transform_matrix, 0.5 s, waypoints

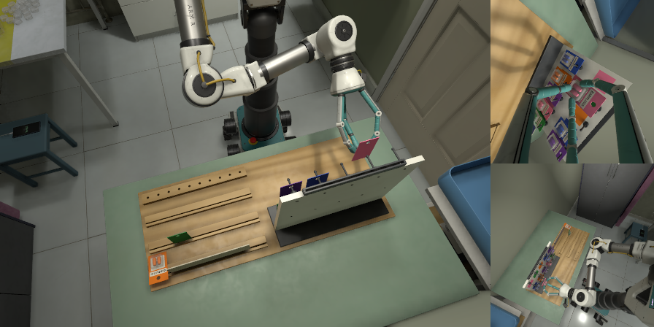R 501 183 195, 80 14 -58, 58 10 81, 26, tips 0 -9 200, 22 12 201, -22 12 201. Base. Camera 851 -149 889, -44 3 -90, 13 99 -4
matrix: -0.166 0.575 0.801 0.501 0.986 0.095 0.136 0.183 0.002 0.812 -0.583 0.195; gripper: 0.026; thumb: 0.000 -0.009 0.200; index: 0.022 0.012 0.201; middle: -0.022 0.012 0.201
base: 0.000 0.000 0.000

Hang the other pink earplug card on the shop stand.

matrix: -0.178 0.561 0.809 0.515 0.984 0.099 0.148 0.226 0.003 0.822 -0.569 0.206; gripper: 0.012; index: 0.019 0.011 0.200; middle: -0.019 0.011 0.200
